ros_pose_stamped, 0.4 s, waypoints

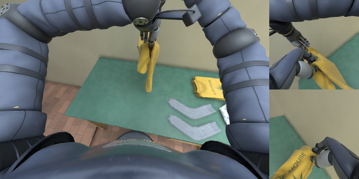R 634 -46 1193, -15 -3 -99, 97 21 -16, 0, tips 16 42 123, 22 56 126, 4 55 125, -13 50 122, -28 51 110. L 487 -49 1193, 21 -5 -98, -94 25 -22, 0, tips 16 -44 121, 21 -59 125, 4 -59 125, -13 -54 121, -28 -56 109. Base. Head 3 58. Camera 119 3 1414, 53 3 -85, 5 -100 0
right_pose: {position: {x: 0.6336, y: -0.0459, z: 1.1929}, orientation: {x: -0.628, y: -0.775, z: 0.060, w: 0.051}}
right_gripper: {position: 0.0000}
right_thumb: {thumb_x: 0.0158, thumb_y: 0.0417, thumb_z: 0.1228}
right_index: {index_x: 0.0220, index_y: 0.0564, index_z: 0.1259}
right_middle: {middle_x: 0.0040, middle_y: 0.0549, middle_z: 0.1250}
right_ring: {ring_x: -0.0127, ring_y: 0.0497, ring_z: 0.1221}
right_little: {little_x: -0.0280, little_y: 0.0514, little_z: 0.1096}
left_pose: {position: {x: 0.4868, y: -0.0492, z: 1.1930}, orientation: {x: -0.605, y: 0.789, z: -0.088, w: 0.069}}
left_gripper: {position: 0.0002}
left_thumb: {thumb_x: 0.0161, thumb_y: -0.0439, thumb_z: 0.1211}
left_index: {index_x: 0.0208, index_y: -0.0594, index_z: 0.1251}
left_middle: {middle_x: 0.0042, middle_y: -0.0590, middle_z: 0.1247}
left_ring: {ring_x: -0.0130, ring_y: -0.0543, ring_z: 0.1215}
left_little: {little_x: -0.0279, little_y: -0.0564, little_z: 0.1094}
base: {forward: 0.0000, left: 0.0000, turn_left: 0.000}
head: {pan: 0.052, tilt: 1.014}

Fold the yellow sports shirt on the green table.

right_pose: {position: {x: 0.6337, y: -0.0439, z: 1.1928}, orientation: {x: -0.628, y: -0.774, z: 0.060, w: 0.050}}
right_thumb: {thumb_x: 0.0176, thumb_y: 0.0578, thumb_z: 0.1161}
right_index: {index_x: 0.0203, index_y: 0.0435, index_z: 0.1208}
right_middle: {middle_x: 0.0044, middle_y: 0.0502, middle_z: 0.1229}
right_ring: {ring_x: -0.0127, ring_y: 0.0495, ring_z: 0.1220}
right_little: {little_x: -0.0280, little_y: 0.0513, little_z: 0.1096}
left_pose: {position: {x: 0.4865, y: -0.0468, z: 1.1935}, orientation: {x: -0.605, y: 0.789, z: -0.088, w: 0.069}}
left_gripper: {position: 0.0000}
left_thumb: {thumb_x: 0.0176, thumb_y: -0.0547, thumb_z: 0.1169}
left_index: {index_x: 0.0203, index_y: -0.0485, index_z: 0.1212}
left_middle: {middle_x: 0.0046, middle_y: -0.0544, middle_z: 0.1226}
left_ring: {ring_x: -0.0129, ring_y: -0.0548, ring_z: 0.1213}
left_little: {little_x: -0.0278, little_y: -0.0564, little_z: 0.1094}
base: {forward: 0.0000, left: 0.0000, turn_left: -0.026}
head: {pan: 0.049, tilt: 1.014}
